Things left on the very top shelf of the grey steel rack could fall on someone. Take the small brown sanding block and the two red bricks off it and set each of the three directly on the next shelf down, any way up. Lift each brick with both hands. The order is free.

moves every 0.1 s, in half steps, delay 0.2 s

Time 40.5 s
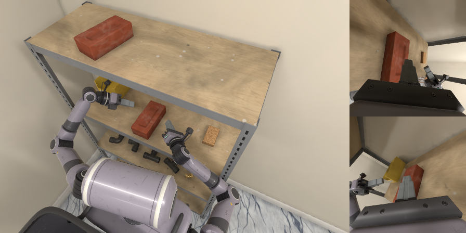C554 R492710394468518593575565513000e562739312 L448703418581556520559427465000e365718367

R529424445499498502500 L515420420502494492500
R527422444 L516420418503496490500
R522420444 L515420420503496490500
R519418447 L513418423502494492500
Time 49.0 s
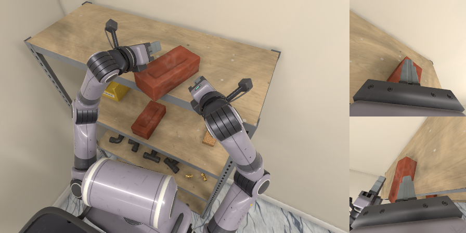C554 R519607360485533593566573484000e560653304 L488598393560523576576455453000e420647365

R460500504503506506500 L459530501480550492500
R465500502503506504500 L475524492469548500500
R472500501504504502500 L485520490463544506500
R477500501501502503500 L491514486462538512500
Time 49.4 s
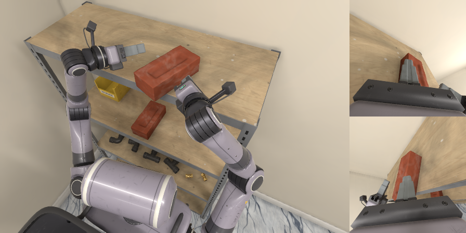C554 R510607361488530595562576484000e556652305 L476604396585517550550446432000e406662377

R483500502501502503500 L495510488466530514500
R488500501 L498506490477522510500
R491500500502502501500 L497504494486514506500
hold
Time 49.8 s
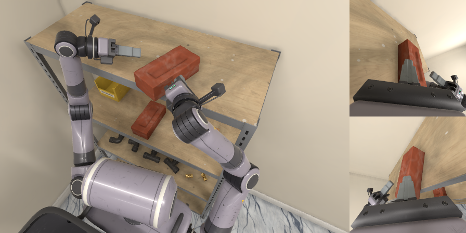C554 R505607362490529595561578483000e552650306 L473607394593531519536432436000e409660376

hold
L502502501499500502500
hold
hold
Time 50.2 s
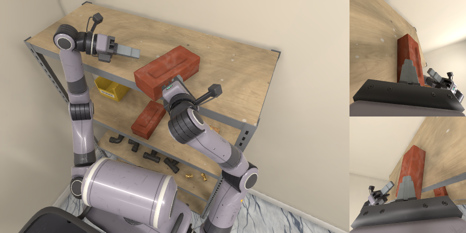C554 R503607362491528595560578483000e552650306 L473607393593535511533429438000e410658375

R505504507502500496500 L507506504496498503500
R512510515504502493500 L517512511490496506500
R525518529505504487500 L533522519483494511500
R533524540507506481500 L545530526477494515500
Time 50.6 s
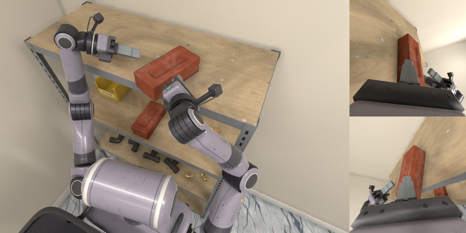C554 R504608362491528596561578483000e552650306 L473608394593536510535428439000e411658375

R531526545508506480500 L551530524477494515500
R524524544507504483500 L546528520481494515500
R515518537504502488500 L539520511488494510500
R505512530501502494500 L532512503494496503500
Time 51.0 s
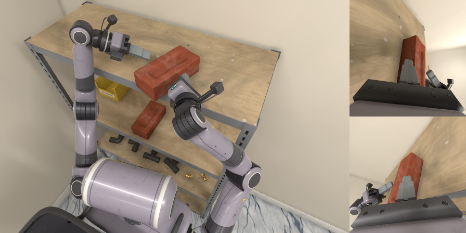C554 R509612370497524597569571485000e556655308 L482613398589546508543424452000e418655373

R495506518 L521504495
R490504511 L512500490500502500500
R488502505500498500500 L515498481502504501500
R487500502502496501500 L521494473502506501500
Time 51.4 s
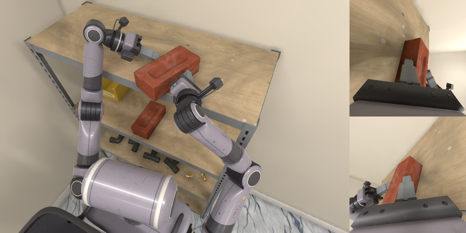C554 R511615376500522597573567485000e557657310 L488616400586550507548423458000e422654371

R483492498502494501500 L521486464503508499500
R477482497 L521474459
R472468492504494500500 L518460453503508495500
R470460489508494502500 L512450450
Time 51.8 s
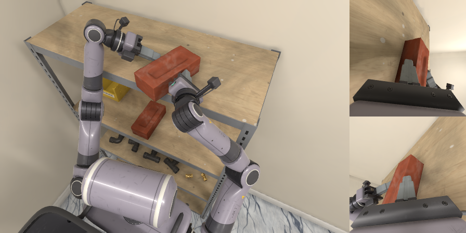C554 R510615376499523597573567484000e556657310 L489616399586551507549424458000e423653370

R470466493 L511456452
R475478501 L517466459
R476490508
hold
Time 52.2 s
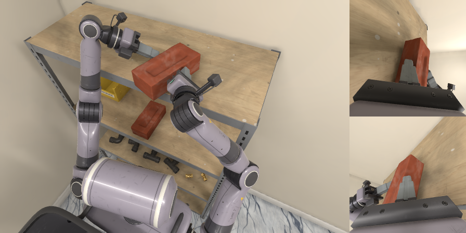C554 R509609373500522598573567485000e553653308 L488611395586551507549424457000e425647364

hold
hold
R475494496505490503500 L517482455500506491500
R473494482505486503500 L512482438498502490500
